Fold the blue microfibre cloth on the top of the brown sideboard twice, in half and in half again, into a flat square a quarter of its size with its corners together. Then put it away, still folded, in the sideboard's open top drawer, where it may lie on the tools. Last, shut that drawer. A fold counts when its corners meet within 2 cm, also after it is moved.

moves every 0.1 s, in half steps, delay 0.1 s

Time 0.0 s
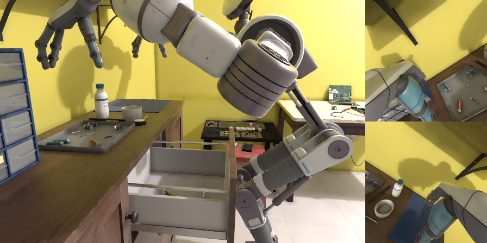C515 R462504581499600500401499516119t521486652i530630654m506630655e517472686 L428508436501600501599499484119t521514652i530370654m506370654e536513380

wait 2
R500502500 L500502500
Re502496501 Le507490498
Re502492501 Le511484496
Re503488503 Le514478496
Re503490503 Le514476496
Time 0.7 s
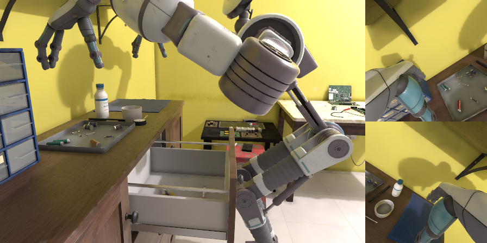C515 R462504581499600500401499516119t521486652i530630654m506630655e517472687 L428508436501600501599499484119t521514652i530370654m506370654e537512380

Re503486503 Le517472495
R500502500e503484503 Le517470495
Re506482502 Le519464495
Re506482502 Le519464495
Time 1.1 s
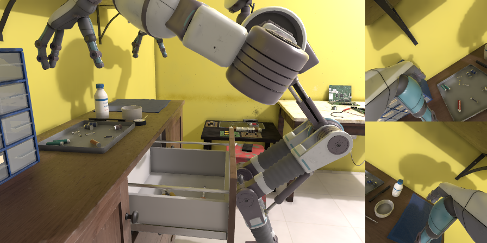C515 R462504581499600500401499516119t521486652i530630654m506630655e518469687 L428508436501600501599499484119t521514652i530370654m506370654e540506379

Re506480502 L499502502e518464497
Re506478502 Le518464497
Re506478502 Le515466497
Re504480501 Le512474497
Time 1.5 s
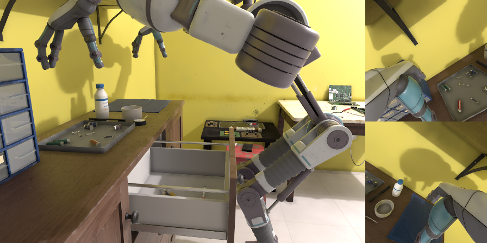C515 R462504581499600501401499516119t521486652i530630654m506630655e519464687 L428508436501600501599499484119t521514652i530370654m506370654e544499378

Re504484501 Le510480500
Re504480501 Le509482502
R500500500e504474501 Le509480502
Re504474501 Le507484503
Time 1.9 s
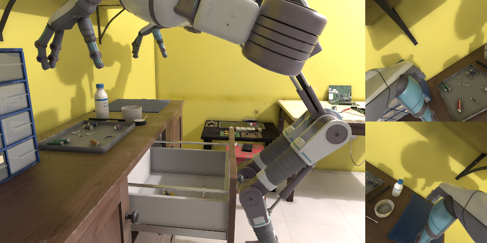C515 R462504581499600501401499516119t521486652i530630654m506630655e520460688 L428508436501600501599500484119t521514652i530370654m506370654e546494378

Re504474501 L500500500e507484503
Re506474499 Le507482503
Re506474499 Le507482503
Re506474499 Le507482503
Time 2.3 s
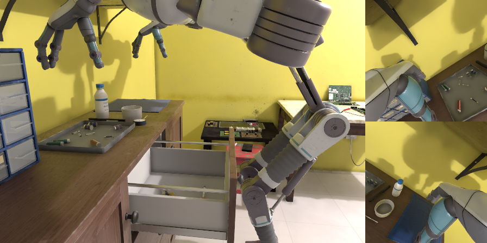C515 R462505581499600501401499516119t521486652i530630654m506630655e521455688 L428508436501600501599499484119t521514652i530370654m506370654e548490378

R501500498e506476499 Le507482503
Re507476498 L500500500e507482503
Re507474498 Le509482505
R500498500e510470498 L498498499e509480505
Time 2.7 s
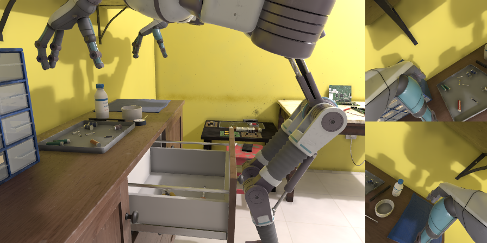C515 R462505581499600501401499516119t521486652i530630654m506630655e522450687 L428508436501600501599499484119t521514652i530370654m506370654e550487379

Re508474499 L500498500e506484505
Re507480498 Le505488504
L502500501
R498494499e506488499 Le502492501
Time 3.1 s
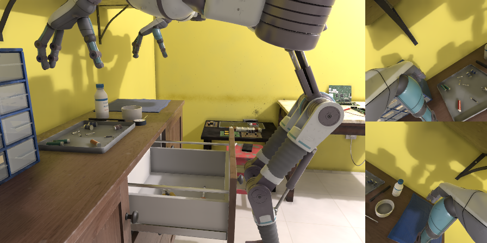C515 R462505581499600501401499516119t521486652i530630654m506630655e523445687 L428509436501600501599499484119t521514652i530370654m506370654e551483380

Re503492500 L500498500
hold
R502502501
hold
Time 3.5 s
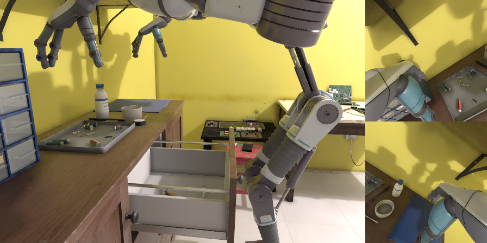C515 R462505581499600501401499516119t521486652i530630654m506630655e524443686 L428508436501600501599499484119t521514652i530370654m506370654e552482380

hold
hold
hold
R501500498498500499500
R504502495496502499500
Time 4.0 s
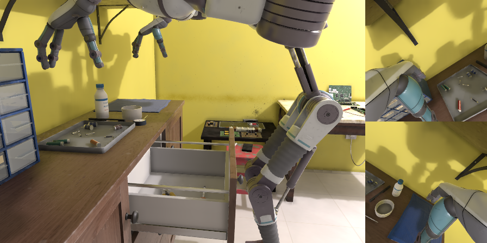C515 R462504581499600501401499516119t521486652i530630654m506630655e524443687 L428508436501600501599499484119t521514652i530370654m506370654e552482380

R508506491491504495500e502500501
R511510486486506492500e503502505
R515512481482508488500e505502507
R520514475476510486500e508506509
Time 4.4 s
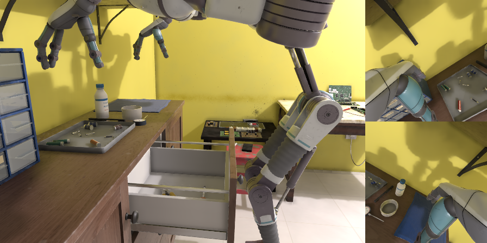C515 R464506578503600493402505519119t521486652i530630654m506630655e524443687 L428508436501600501599499484119t521514652i530370654m506370654e552482380

R525514469471512482500e510506510
R529516464465516477500e511508509
R533512459462520474500e513510513
R533508455457524471500e516510515
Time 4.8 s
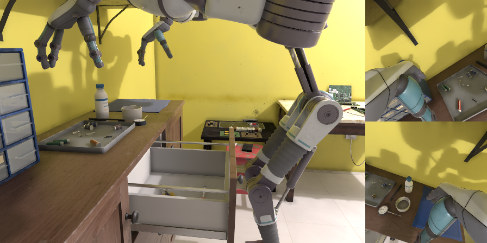C515 R470509571515594470406523525119t521486652i530630654m506630655e526445688 L428508436501600501599499484119t521514652i530370654m506370654e552482380

R535504453452528467500e519514515
R533494449449532462500e519512515
R531486448447538457500e519514515
R526476449445542453500e520514516
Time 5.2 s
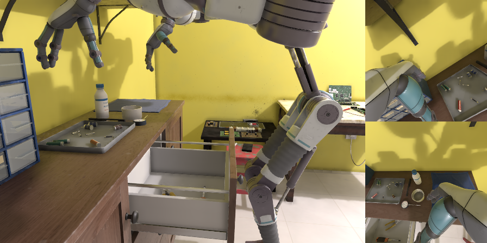C515 R478508559526573437422554530119t521486652i530630654m506630655e529447691 L428508436501600501599499484119t521514652i530370654m506370654e552482380

R519468451443548449500e522516518
R509460456441552442500e522518515
R499450463440554437500e525518517
R483444473440558434500e528516520
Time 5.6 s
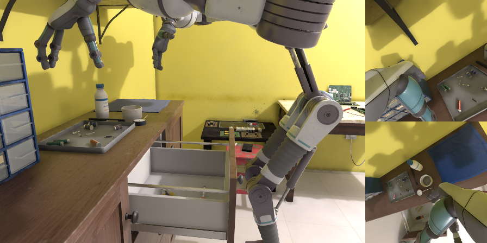C515 R480500548518531407459588522119t521486652i530630654m506630654e533450694 L428508436501600501599499484119t521514652i530370654m506370654e552483380

R470444483439560428500e528518520
R455446495439562426500e528518520
R440446511439566423500e529518518
R430456526440566418500e529520518
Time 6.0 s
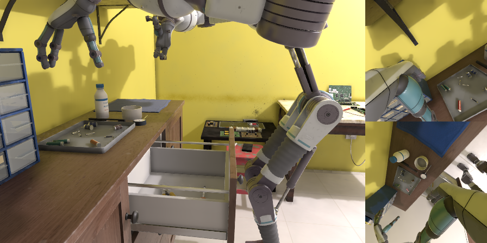C515 R472486544480489403510599486119t521486652i530630654m506630654e538453697 L428508436501600501599499484119t521514652i530370654m506370654e552482380

R424466544437566416500e532520518
R418478557437566416500
R414492572437568416500
R414510585437568416500
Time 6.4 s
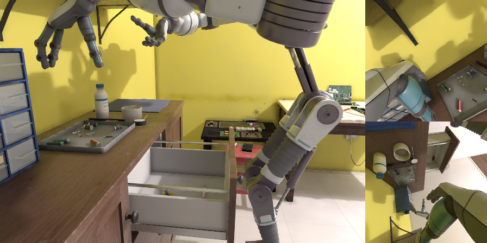C515 R453479555428479434542563435119t521486652i530630654m506630654e543456700 L428508436501600501599499484119t521514652i530370654m506370654e552482380

R421526595437566416500
R430540603437566419500
R441554606437566422500
R452566611439568426500
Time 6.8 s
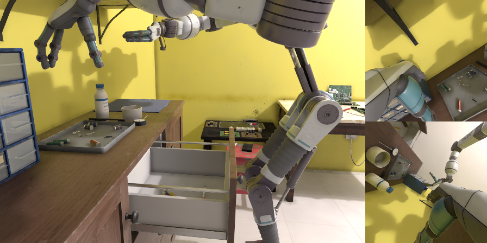C515 R437487577403511479522503402119t521486652i530630654m506630654e549459703 L428508436501600501599499484119t521514652i530370654m506370654e552482380

R466574609442568428500
R481582607444566432500e527508511
R494584603446566436500e527508511
R506586597449564442500e525506510
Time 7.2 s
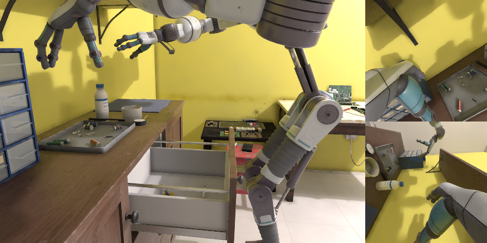C515 R431504601418556508467464413119t521486652i530630654m506630654e555461706 L428508436501600501599499484119t521514652i530370654m506370654e552482380

R519584592456562447500
R528582584460560450500
R532576575464558453500
R537570566468556457500e516502505
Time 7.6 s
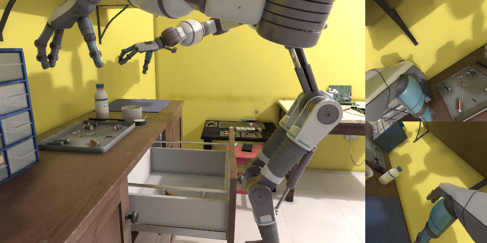C515 R436521618446583514426461445119t521486652i530630654m506630654e561463708 L428508436501600501599499484119t521514652i530370654m506370654e552482380

R542562557472552462500e515500504
R542556549478546467500e513498506
R542552544481540469500
R538540536484536475500
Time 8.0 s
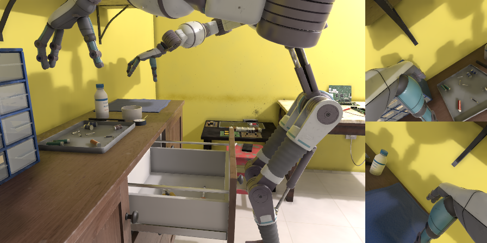C515 R447537631478597508403479488119t521486652i530630654m506630654e564464709 L428508436501600501599499484119t521514652i530370654m506370654e552482380

R533530529488532477500
R531526522489526481500
R523520516493518487500
R517514511496512489500
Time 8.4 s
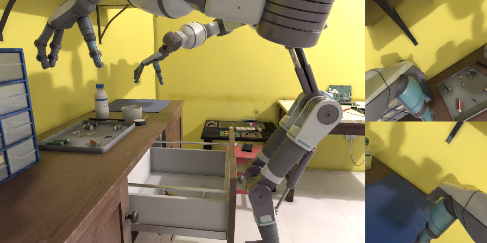C515 R455543637494600501401494511119t521486652i530630654m506630654e567464710 L428508436501600501599499484119t521514652i530370654m506370654e552482380

R509508508499508494500
hold
hold
hold
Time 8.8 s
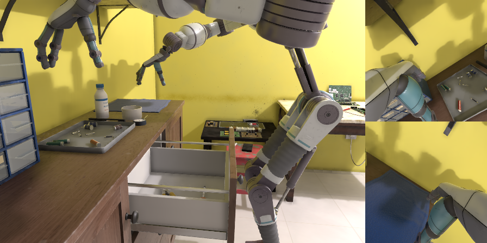C515 R456545638497600500401497516119t521486652i530630654m506630654e567465710 L428508436501600501599499484119t521514652i530370654m506370654e552482380

R497500500t500503501i500497501m500496500 L504502524t500497501i500503501m500503500
R496500502t500506501i500493501m500493500 L510504552t500494501i500507501m500507500
R493502502t500509501i500491501m500491500 L513506582t500491501i500509501m500510500
R492502504t500510500i500491500m500490500 L517506601t500490500i500509500m500511500
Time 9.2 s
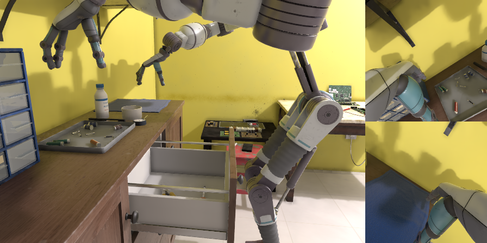C515 R456544638497600501401497516112t522491653i530623655m506625654e567465710 L429508443501600501599499484112t522509653i530377655m506375654e550484381

R492502504t500510500i500491500m500490500 L519508610t500490500i500509500m500510500
R492500504t500510500i500490500m500489500 L521508612t500490500i500510500m500510500
R492500501t500511500i500490500m500489500 L521508612502500501500t500489500i500510500m500510500
R492500501t500511500i500490500m500489500 L520508613t500489500i500510500m500511500
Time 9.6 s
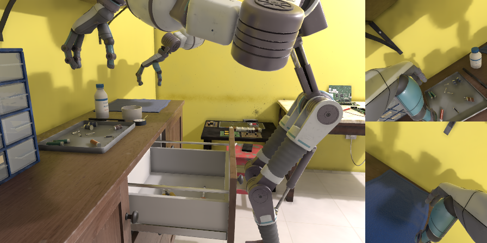C515 R454545639497600501401497516086t522504653i530611655m506611654e566465710 L433510466501600500599499484086t522496653i530389655m506389654e541492387

R490500502t500511500i500490500m500490500 L520508613t500489500i500510500m500511500
R491500505t500511500i500489500m500490500 L520508613t500490500i500511500m500511500
R492500504t500510500i500489500m500489500 L518508612t500490500i500511500m500511500
R490500502t500509500i500489500m500489500 L517510613t500491500i500511500m500510500
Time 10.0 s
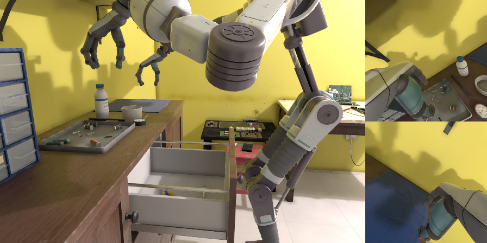C515 R452545639497600501401497516058t522518653i530597655m506598655e565465709 L437511489500600501599500484059t522482653i530403655m506403655e528503399

R490498502t500508500i500495500m500495500 L514512614500500503500t500492500i500505500m500505500
R489498504t500502500i500497500m500497500 L510516613t500498500i500503500m500503500
R489498504t500503500 L507518613t500497500
R488496503498500499500t500503499i500495499m500497499e491492498 L502518612t500496499i500505499m500502499
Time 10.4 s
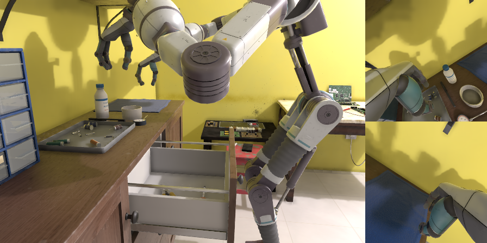C515 R450545640497600501401497515043t522526653i530589655m506589654e564465709 L440514513499600500599501484043t522474653i530411655m506411654e515513415

R486494504t499500500i500499500m500499500e491490498 L500520612t500499500i500501500m500501500
R485494506t499500500 L498524611t500499500
R488496506 L495526612t500501500
R488494506t500501500 L492526612
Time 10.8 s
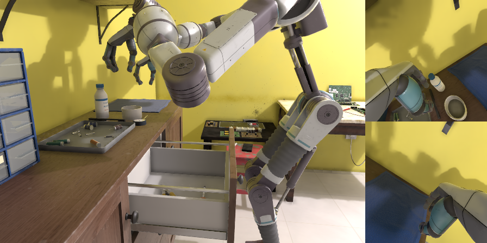C515 R448544641498600500401498516040t521527653i530588655m506588654e562464708 L440518536499600500599501484040t522472653i530412655m506412654e504520435

R486492504 L490524612500500503500
R486494504 L491526611e470512589
R485494503 L492528609
R486498504 L492534606
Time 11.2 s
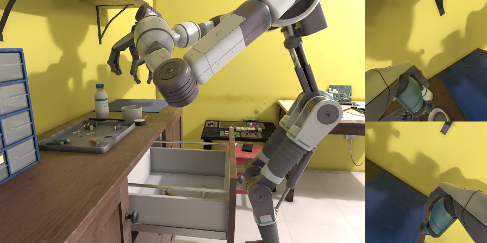C515 R445542642498600500401498516040t521528653i530588655m506588654e561464708 L438524559498600500599502484040t522473653i530412655m506412654e496524455

R489514504 L489554597
R491530505 L489574581
R493550502 L487596554e520532523
R497562500 L489606530e529532503
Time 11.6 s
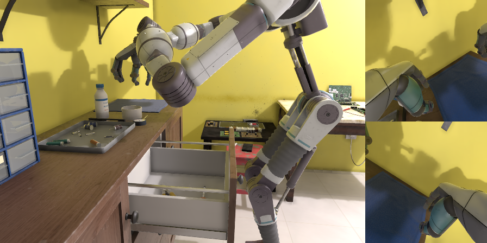C515 R442546643498600500401498515039t521528653i530588655m506588654e559465707 L436536578498600499599501484040t522473653i530412655m506412654e494528472

R500570497 L487610513503500503500e533534491
R500566497 L491606508e534534489
R502556501 L492590504
R502538501 L493564502
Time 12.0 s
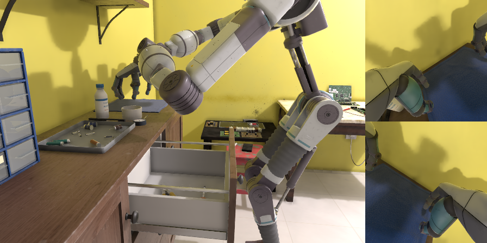C515 R442558642498600500401498515039t521528653i530588655m506588654e557470706 L434555582498600500599502484040t522473653i530412655m506412654e500534473

R500520500 L497532500
L500514497
hold
hold
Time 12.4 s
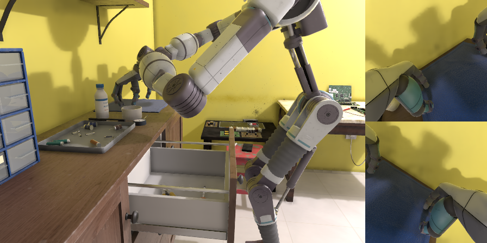C515 R442564643498600500401498515039t521528653i530588655m506588654e557473705 L433563582497600501599503484040t522473653i530412655m506412654e503537472

R500502500 L501502498
R499508502 L498510499
R499516502 L498518499
R497522500502498501500 L498524499
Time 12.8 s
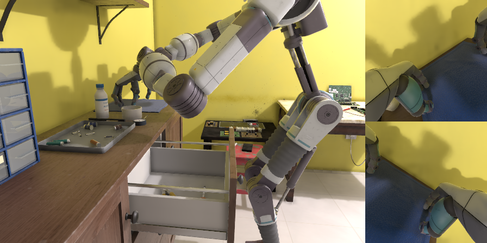C515 R442565643498600500401498515039t521528653i530588655m506588654e557473705 L433565582497600501599503484040t522473653i530412655m506412654e503537472

R497522500 L500524500
R500518500 L500518500
L500512500
R500512503t501500500 L498512499
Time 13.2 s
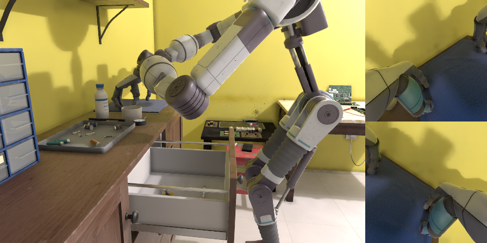C515 R442567643497600501401497514040t520528653i530588655m506588654e556474704 L433568582497600501599503484040t521472653i530412655m506412654e504538472

R500510503
Lt500501501i500500499
Rt502499501i500501499
hold
Li500499500
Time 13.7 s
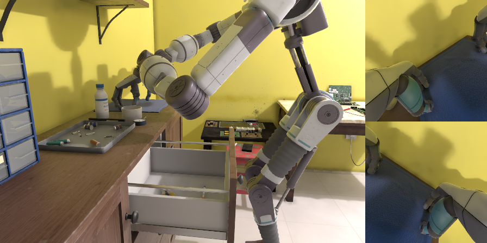C515 R442567643497600501401497514039t521528653i530588654m506588654e556475704 L433568582498600501599503484039t521472653i530412654m506412654e505538472

Rt501501500m500499500 Lt500499500m500502500
R500508503t501504500i500497500m500495500 L498508499t500496500i500503500m500505500
Ri500497501
Rt501504500i500497501m500495500 L498508499499498502500t500496500m500505500
Rt500505500i500496500m500495500 Lt500495500i500503501m500505500
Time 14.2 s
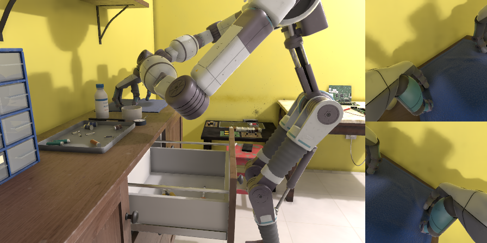C515 R442567643498600501401497514035t521530653i530586655m506584654e556475704 L433568582498600501599502484035t521470653i530414654m506416654e504539472

R497506503i500494500m500495500 L497508500t500495500m500505500
Rt500505500i500494500m500495500 Lt500495500i500504500m500505500
R499508502t500505500i500495500m500495500 Lt500494500i500506500m500505500
Rt500505500i500494500m500495500 Li500506500m500505500
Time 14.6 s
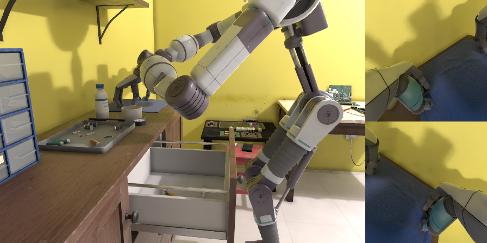C515 R442567643497600501401497514025t521534653i530580655m506578655e556475704 L433568582498600500599502485026t521467654i530418655m506422655e504539472

Rt501506500i500494500m500495500 L498506499t500494500i500506500m500506500
Rt501506500i500494500m500495500 Lt500494500i500506500m500506500
Rt501507500i500494500m500495500 L497508500t500493500i500506500m500506500
Rt500507500i500494500m500495500 Lt500493500i500506500m500506500
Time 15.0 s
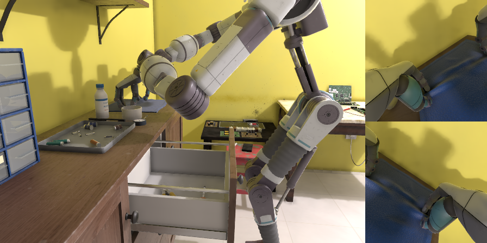C515 R442567643497600501401497514013t521539654i530573655m506572655e556475704 L433568582497600500599503485013t521461654i530426655m506429655e504539472

Rt500507500i500493500m500495500 L498508499t501493499i500507499m500506499
Rt500507499i500493499m500495499 Lt501492499i500507499m500506499
Rt500508499i500492499m500495500 Li500506500m500506500
Rt500503499m500495500 Lt500498500i500505500
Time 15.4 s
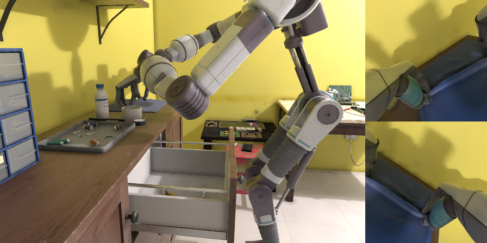C515 R442567643497600501401497514002t521544654i530567655m506566654e556475704 L433568582497600501599503485002t521456654i530433655m506435655e505539472

Ri500495499m500495500 L497510500i500507499m500502499
R500508503t501516495i500489496m500496497 Lt501484495i500509496m500506497
Rt503529490i499483493m500493496 Lt503472490i499516493m501509495
Rt504538485i498477489m501491494 L498508499t504463485i499522490m501512494
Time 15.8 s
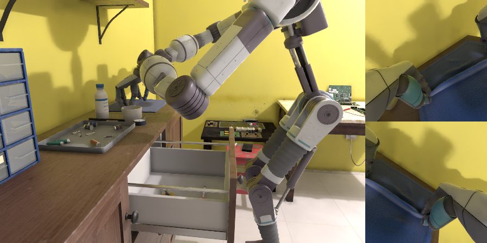C515 R442567643497600501401497514000t521544654i530564655m506563654e556475704 L433568582497600501599503485000t521456654i530436655m506437655e504539472

L498508499i499522490
hold
Lt505464485
hold
R497504503 L497504497
R495484503500500503500 L496484499500500503500
R493458505499502507500 L493460499501500506500
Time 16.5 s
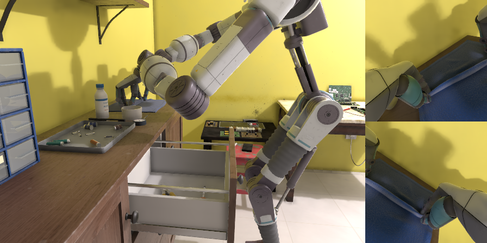C515 R442567643497600501401497514000t522546654i531564655m507564654e556475704 L433568582497600501599503485000t520455654i528435655m505437655e505539472

R489426504501502511500 L487426500501500511500
R486406504503500515500e518470512 L486406502502500514500e472472500
R475398506503500518500e512466510 L475398503502500517500e466464501
R465402508503500518500 L462400506503502518500e465464505
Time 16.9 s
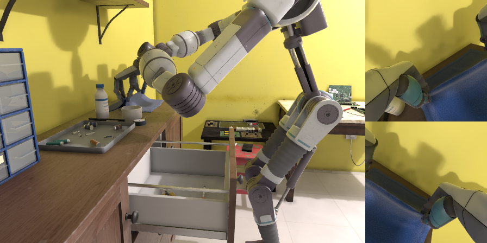C515 R439553643490599502402490515000t522546654i531564655m507564654e559471706 L430555582490600502598510485000t520455654i528435655m505437655e501536472

R455408508503500518500 L451406507502502520500e467466509
R454414509502500520500 L453412508504500521500e468468508
R475424506502502522500 L475426506502500522500
R507450501502502522500 L506448499502502522500
